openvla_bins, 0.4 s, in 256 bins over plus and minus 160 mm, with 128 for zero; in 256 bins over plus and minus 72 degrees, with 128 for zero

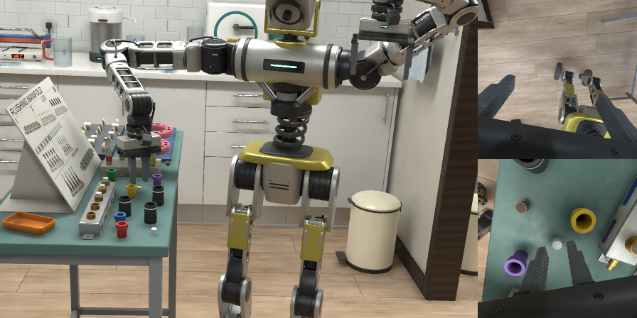R -275 53 1720, -5 95 30, -81 14 -57, 26. L 329 -205 1464, -5 95 30, -96 -12 24, 110. Base. Camera 626, 5 -95 -30

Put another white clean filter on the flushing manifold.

128 136 131 128 128 128 61 128 128 128 128 128 128 255 128 128 128
